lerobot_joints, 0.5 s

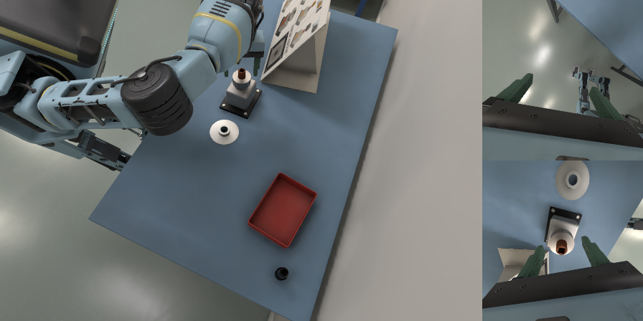R joints 141 16 -101 87 111 -86 154, 517 -38 992, -1 0 -100, -100 -8 1, 72. L joints 51 114 8 129 126 -97 39, 301 384 1082, 0 0 -100, 0 -100 0, 110. Torso joints 366. Base. Camera 526 -622 1616, 0 44 -90, 100 3 2
{"right_j1.pos": 141.1, "right_j2.pos": 15.8, "right_j3.pos": -101.0, "right_j4.pos": 86.9, "right_j5.pos": 111.0, "right_j6.pos": -86.3, "right_j7.pos": 153.7, "right_grip.pos": 65, "left_j1.pos": 50.8, "left_j2.pos": 113.9, "left_j3.pos": 7.6, "left_j4.pos": 129.5, "left_j5.pos": 126.2, "left_j6.pos": -96.9, "left_j7.pos": 38.8, "left_grip.pos": 100, "t1.pos": 365.6, "forward.pos": 0.0, "left.pos": 0.0, "turn_left.pos": 0.0}

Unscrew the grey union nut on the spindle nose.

{"right_j1.pos": 137.5, "right_j2.pos": 14.8, "right_j3.pos": -102.4, "right_j4.pos": 87.0, "right_j5.pos": 108.0, "right_j6.pos": -83.3, "right_j7.pos": 154.9, "right_grip.pos": 65, "left_j1.pos": 50.9, "left_j2.pos": 113.8, "left_j3.pos": 7.6, "left_j4.pos": 129.4, "left_j5.pos": 126.3, "left_j6.pos": -96.9, "left_j7.pos": 38.8, "left_grip.pos": 100, "t1.pos": 365.6, "forward.pos": 0.0, "left.pos": 0.0, "turn_left.pos": 0.0}
